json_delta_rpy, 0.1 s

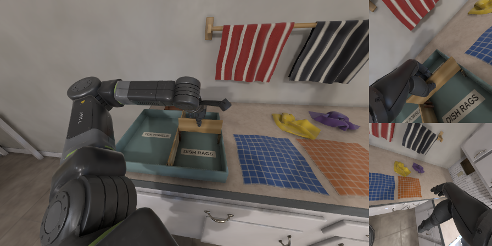R 417 -249 488, 0 0 -100, 100 0 0, 96, tips 15 -12 123, 21 106 124, 4 106 125, -13 107 122, -28 104 102. L 413 322 118, 10 7 -99, -91 -40 -12, 0, tips 16 -39 123, 21 -54 125, 3 -51 125, -12 -49 121, -27 -49 109. Base. Head 45 35. Camera 73 63 434, 56 58 -60, 71 -71 -3

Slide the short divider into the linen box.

{"left": {"position": {"x": -0.5, "y": -0.5, "z": -1.2}, "rotation": {"roll": 0.0, "pitch": 0.1, "yaw": -0.2}}}
